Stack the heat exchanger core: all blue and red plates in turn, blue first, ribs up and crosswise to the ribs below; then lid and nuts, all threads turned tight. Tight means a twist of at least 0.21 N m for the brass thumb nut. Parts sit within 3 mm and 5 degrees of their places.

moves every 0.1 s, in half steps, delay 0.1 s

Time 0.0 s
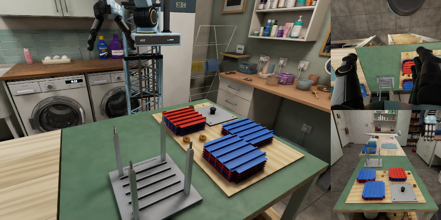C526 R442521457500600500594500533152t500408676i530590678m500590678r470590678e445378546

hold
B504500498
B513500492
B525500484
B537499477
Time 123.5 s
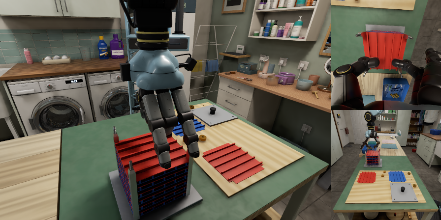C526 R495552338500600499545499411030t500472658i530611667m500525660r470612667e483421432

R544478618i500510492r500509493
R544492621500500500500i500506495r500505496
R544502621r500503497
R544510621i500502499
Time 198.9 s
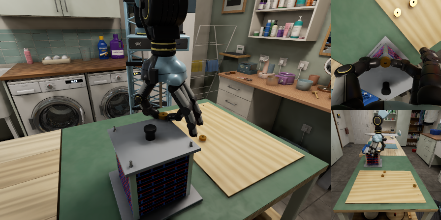C526 R500560359500600500593500464023t500474658i530597676m500521660r470594676e471412438

R500500503500454500500
R499500502500430500500t500499499m500501499
R500500500498410499500t500499499i500502499m500502499r500502499
R500500500498402499500t500496500m500504500
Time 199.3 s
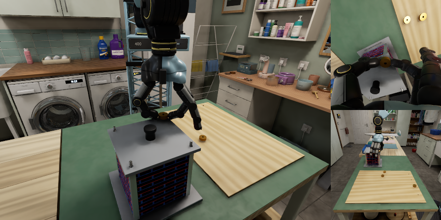C526 R500560359500600500600500506026t500473657i530597676m500522659r470594676e467413438

R499500502500404500500
R499500502500404500500t500498500i500505497r500506497
R500500500500404500500i500515491r500517491
R500500500501406498500t500501500i500516490r500520488
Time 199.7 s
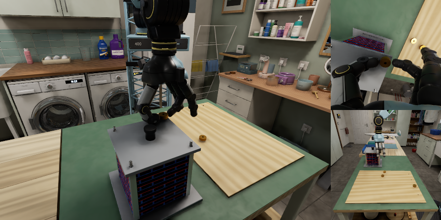C526 R500560359500600500570500572032t500470657i530601673m500526660r470599674e457416437

R500500500501408498500i500515489r500515490e449528494
R498500499498408499500i500512491m500501501r500512491
R497500500498408499500i500509493r500508494
R500500500500408500500i500506495m500501500r500506496
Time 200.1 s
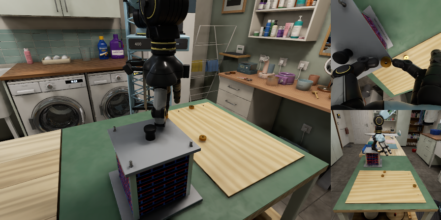C526 R499560359500600500506500600032t500471657i530621660m500526660r470619661e447422436

R500502500500414500500r500504497
R501502498500444500500
R500500500i500502498
Rr500503498
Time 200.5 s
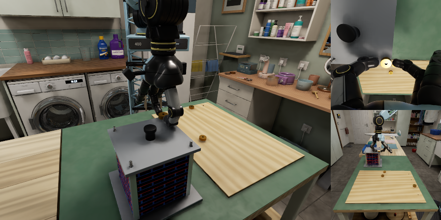C526 R499560359500600500456500590033t500471657i530623659m500527660r470622659e440427435

hold
Rt500501500i500502498m500499500r500502498
Rt500505500m500495500
hold
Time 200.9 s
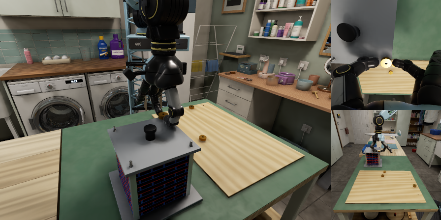C526 R499560359500600500456500590032t500471657i530623659m500527660r470625657e440427435

Rm500495500
Rt500503500m500500501
Rm500501500
Rt500499499i500502498m500496498r500499501
Rt500501498i500499501m500492496r500494505
R499500502500502500500t500503498i500494505m500489495r500493506
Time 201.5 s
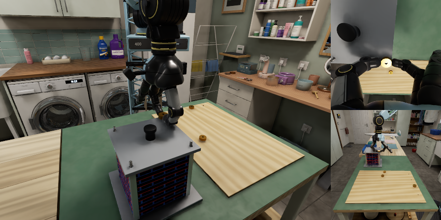C526 R499560359500600500457500590024t500475657i530622660m500523660r470624657e440427435

R500498500500528500500i500492507r500492506
R501498498500558500500t500505499i500491507m500491497r500492506
R503498500500576500500i500493505r500492506
R502498501500586500500i500495503r500492505
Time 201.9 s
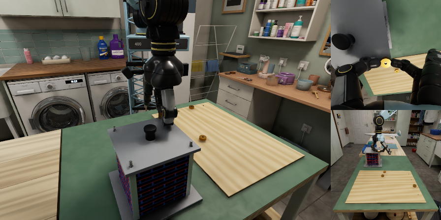C526 R499560359500600500484500599022t500476657i530612667m500521659r470614665e443425435

R502500501500590500500r500492505e535478504
R500500500502592501500m500491496r500492505
R500500500502594501500t500505498i500503498r500492505
R503500500500594500500r500492505
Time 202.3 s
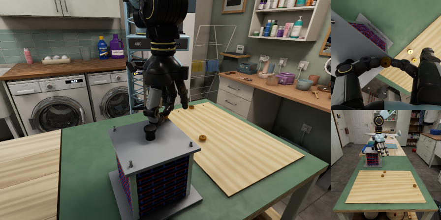C526 R500560359500600500550500586022t500476657i530603673m500521660r470605671e450420436

R503498500499594502500
R502500501502594501500
R502500501502596501500
R500498500500598500500
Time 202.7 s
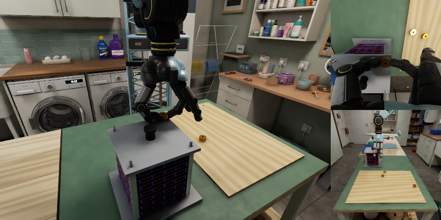C526 R500560359501600500595499531021t500476657i530604673m500520660r470598675e460415437

R500500500499598502500
R500500500500590503500
R501498498502556501500
hold
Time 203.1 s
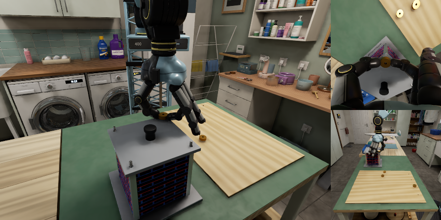C526 R500560359500600500593500464021t500476657i530604673m500520660r470598676e470412439

R500500500
hold
Rt500504498i500503498m500494497
R500500500500494500500t500501499i500501499m500498499
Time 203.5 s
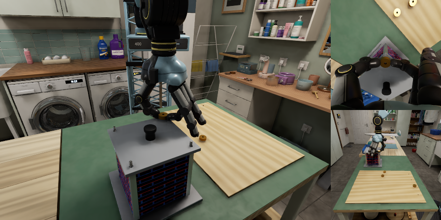C526 R500560359500600500592500461022t500475658i530604673m500520660r470598676e472412439

R500500500500488500500t500499500i500501500m500501500
R500500500500472500500
R500500500500454500500t500499500m500501500
R502500501500430500500t500499500i500501500m500501500
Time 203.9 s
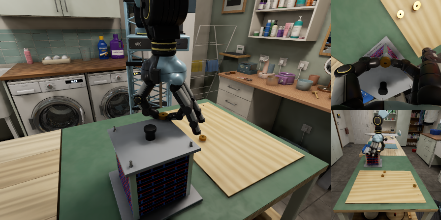C526 R500560359500600500597500476025t500474658i530603673m500522660r470598676e470412438

R500500500500410500500t500497500i500502499m500504500r500503498
R500500500500402500500t500496500i500502499m500505500
R500500500500404497500m500504500
R499500502501404498500t500499500i500509494r500513492
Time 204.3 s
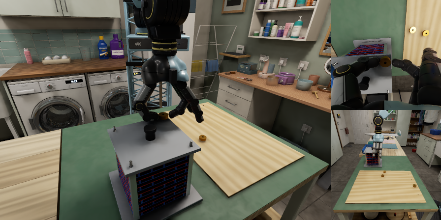C526 R500560359500600500591500542032t500471658i530606672m500526660r470600674e462415437

R497500500500404500500i500507495r500516490e448522496
R500500500498406499500t500501500i500512491r500516489
R499500502498408499500i500508494r500513490
R500498500500408500500r500509493
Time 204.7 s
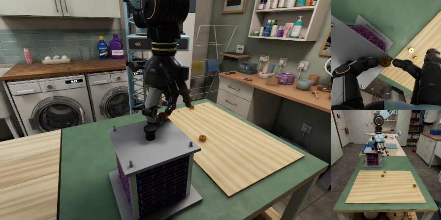C526 R500560359500600500548500588033t500470658i530612668m500527660r470615665e451420436

R500500500500408500500i500505496r500506495
R498502499501408498500i500505495
R497500500501414498500i500505495
R500500500500444500500i500505496
